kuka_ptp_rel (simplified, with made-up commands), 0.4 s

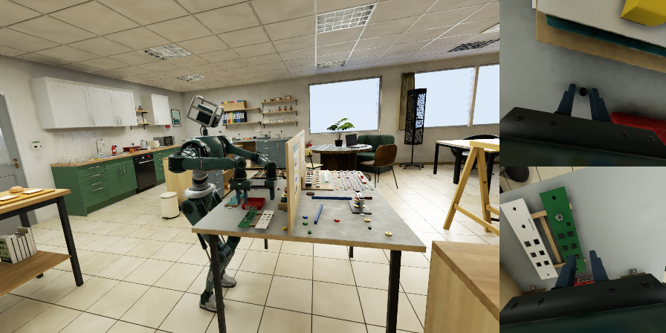R joints 90 76 -97 112 -93 83 -54, 396 -364 93, 0 0 -100, -100 0 0, 26. L joints 69 1 -81 66 -113 89 -117, 493 -44 12, 0 0 -100, 0 -100 0, 28. Torso joints 413. Base. Camera 774 -1420 492, -29 94 -19, 96 28 -7

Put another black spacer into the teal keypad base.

L: GRIP(1.7)
